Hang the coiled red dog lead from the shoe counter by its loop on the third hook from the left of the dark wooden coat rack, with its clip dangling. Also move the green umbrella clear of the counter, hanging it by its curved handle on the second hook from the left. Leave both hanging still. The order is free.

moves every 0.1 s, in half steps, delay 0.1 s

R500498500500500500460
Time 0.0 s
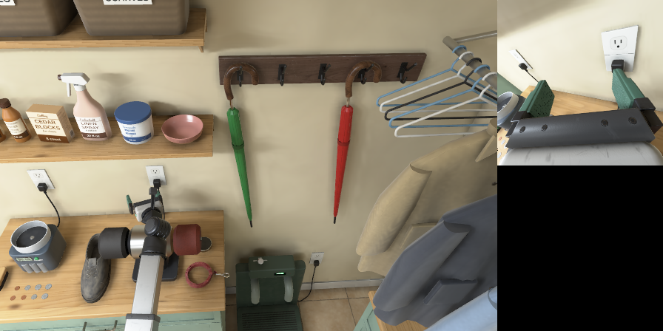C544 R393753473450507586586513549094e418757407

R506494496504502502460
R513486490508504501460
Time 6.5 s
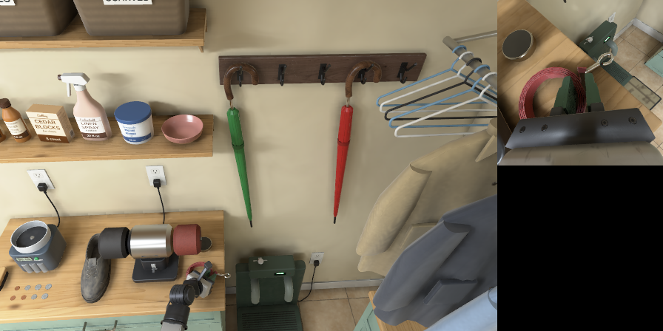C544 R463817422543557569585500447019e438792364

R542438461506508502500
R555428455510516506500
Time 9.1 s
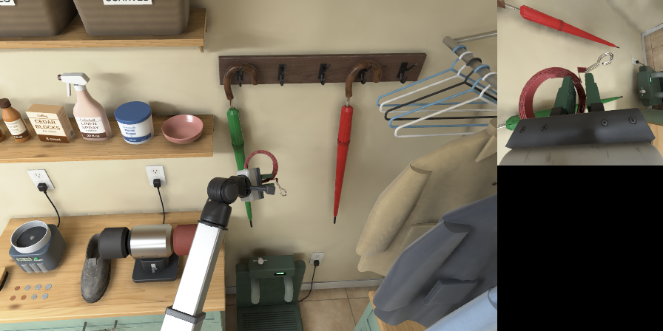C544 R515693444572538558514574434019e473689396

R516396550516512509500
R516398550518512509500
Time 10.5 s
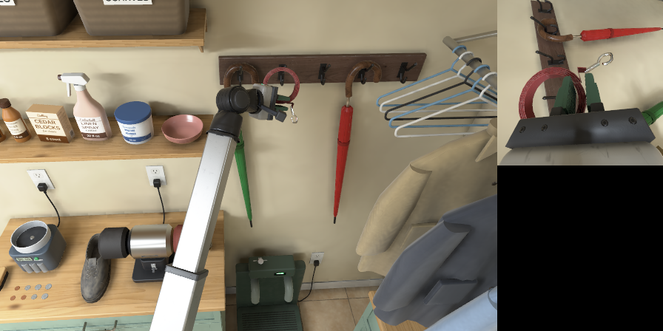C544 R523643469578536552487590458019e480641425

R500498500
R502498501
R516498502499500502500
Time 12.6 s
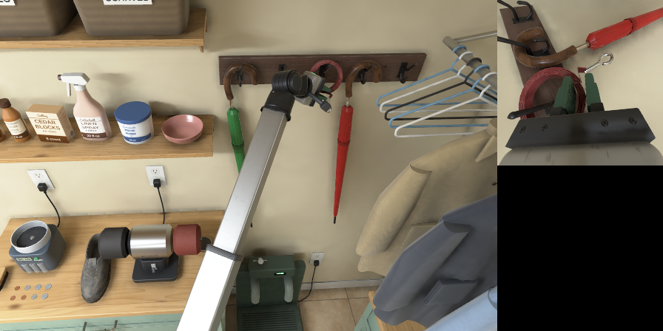C544 R560653500573545551466589471019e516645456

R498512516515500500500
R498510514513500501500
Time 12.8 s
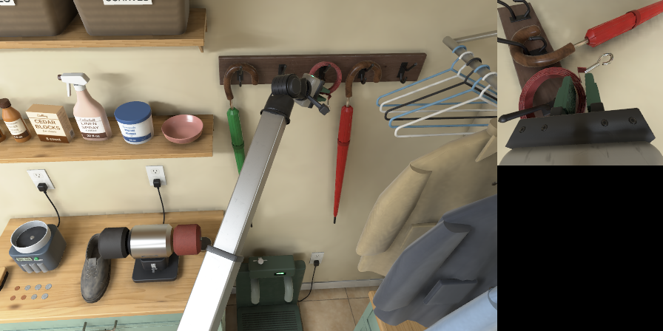C544 R559654502573542553466591476019e516647456

R497508512513500501500
R497506512513500501500
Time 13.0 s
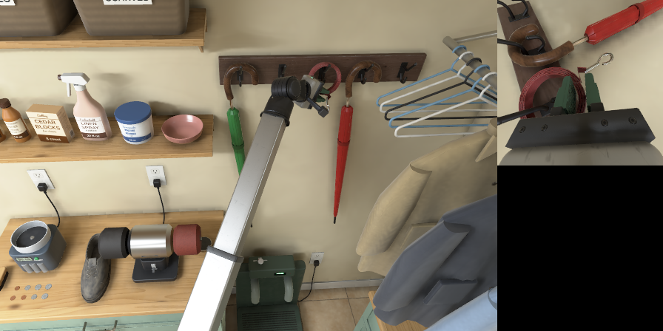C544 R560656503573540555465592480019e516649457

R497504512511500500500
R498504510511500500500
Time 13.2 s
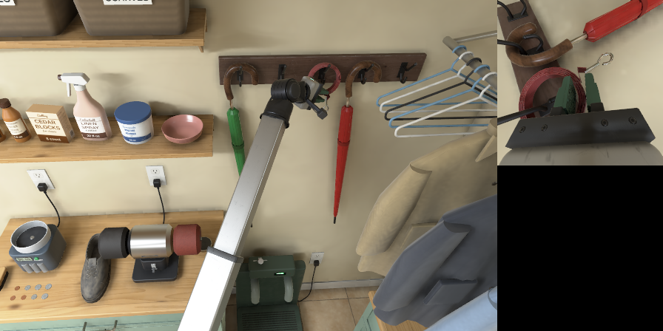C544 R560656504573538557465592483019e516651457

R496504509511500500500
R496504509511500500500
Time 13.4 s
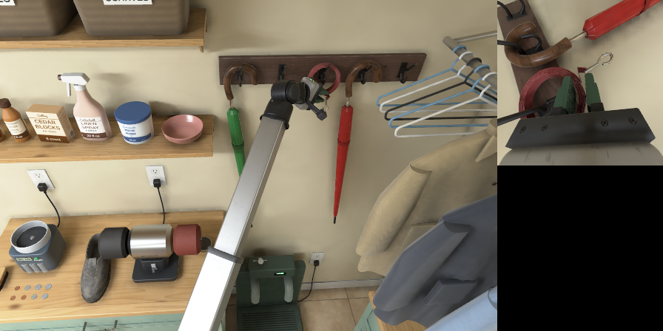C544 R559657505573536558465593487019e516653457

R498502510511500500500
R498504510511500500500
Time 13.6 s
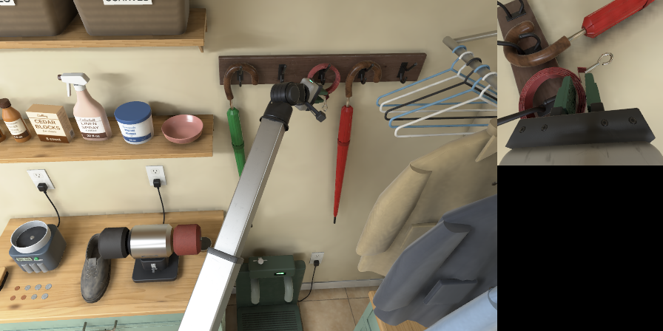C544 R559658507573534559465593490019e516654458

R496504509511498500500
R496504509511498500500
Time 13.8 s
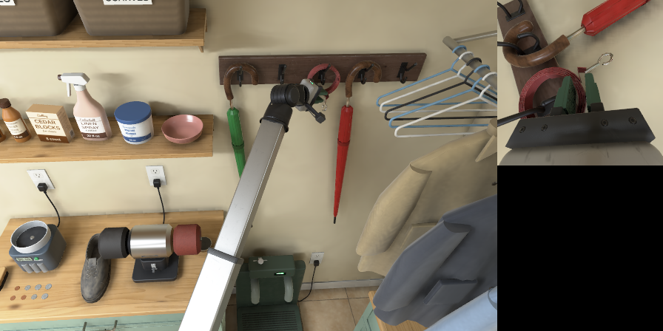C544 R559659507573532561464593493019e516656458

R497502507509500499500
R498502504506500500500
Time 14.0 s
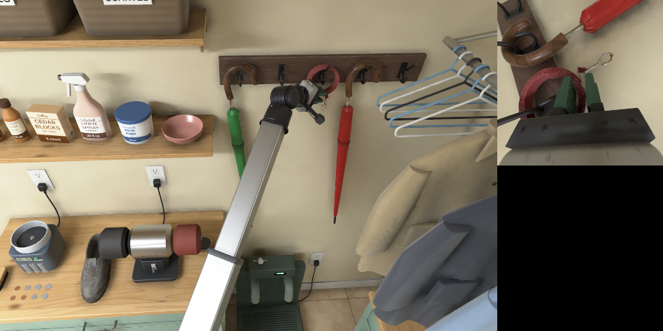C544 R559659508572530562464593497019e516657458

hold
hold
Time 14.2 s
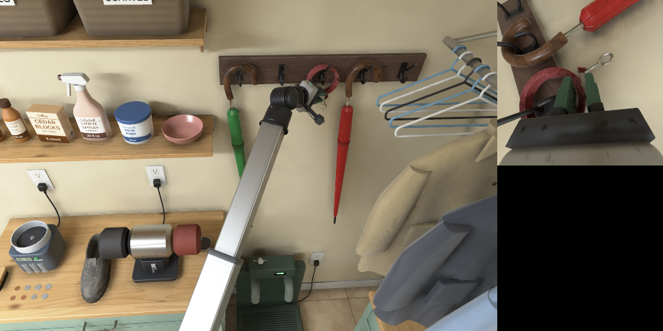C544 R559659508572529563464593498019e516658458

hold
R497498501500500500511
hold
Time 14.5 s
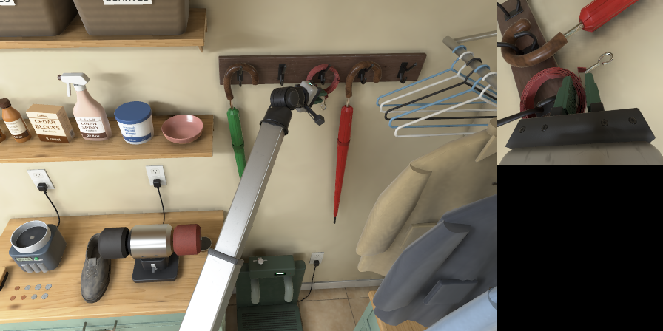C544 R559659508572529563464593498018e516658458

hold
hold
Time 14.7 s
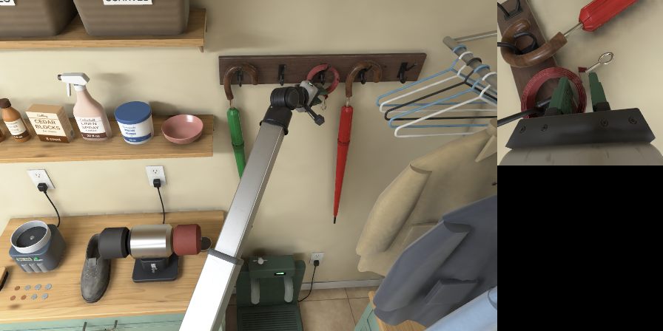C544 R559659509572529563464593497030e516658458

R496496498
R487492490
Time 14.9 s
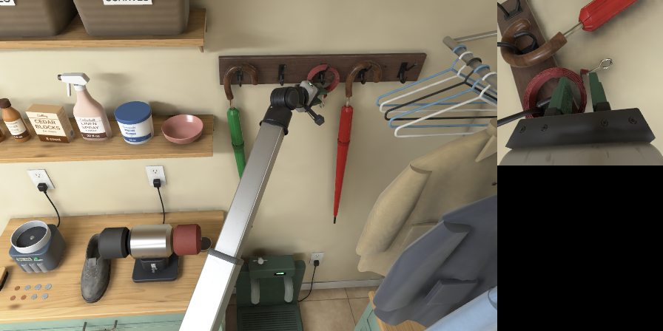C544 R559659509572529563464593498030e516658458

R472488478
R458482466
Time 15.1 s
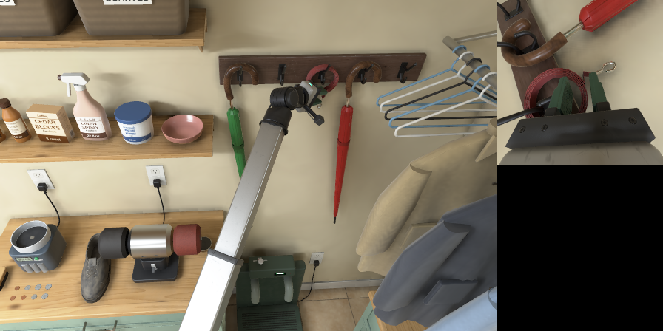C544 R558659507572529563464593498030e514657456

R451478461
R458478466
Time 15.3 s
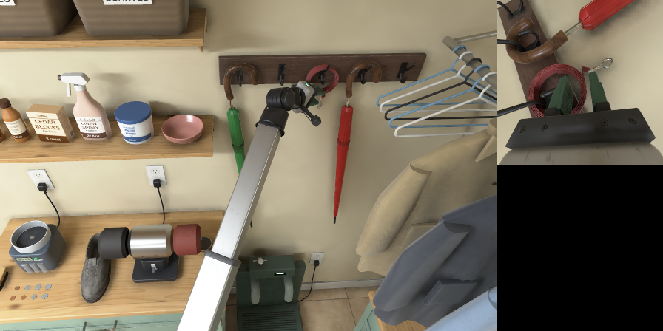C544 R553657504572529563464593498030e510655452

R467486476
R483492489
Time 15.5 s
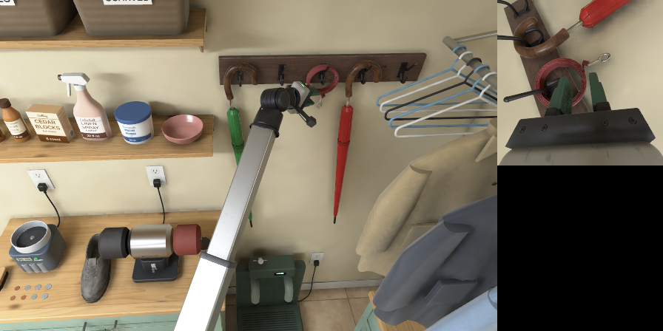C544 R550655500572529563464593498030e507654449

R491496496
hold
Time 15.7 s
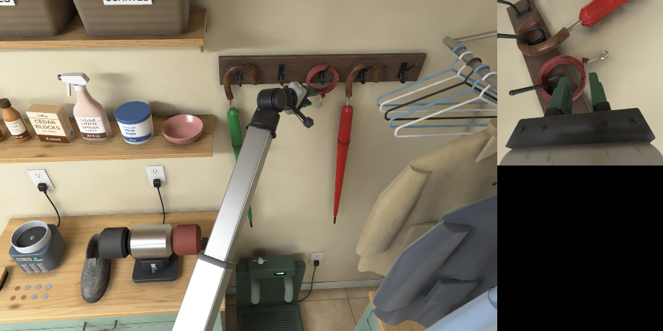C544 R548655499572529563464593498030e506654449

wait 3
R497498501
hold
hold
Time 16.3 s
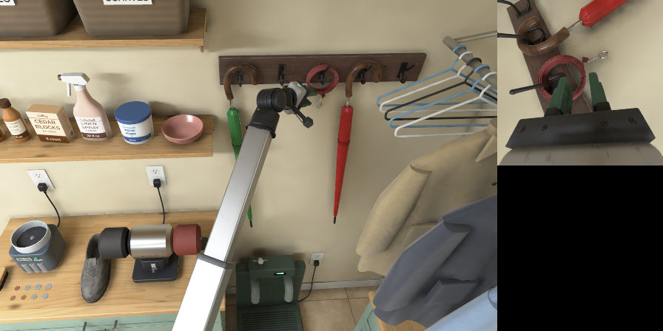C544 R548655499572529563464593498030e506654449

hold
R493498495500502494540
R489498491503502488540
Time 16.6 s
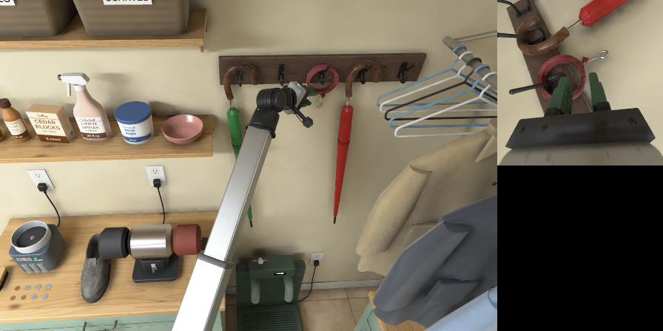C544 R548655499573528562465594498030e505654449

R482500486504500480540
R481502484506500474515
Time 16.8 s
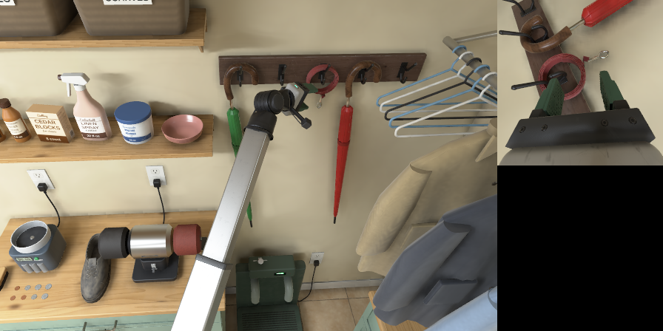C544 R546655498574523563471596499070e503657447

R476504479507500466500
R472504478507500462500
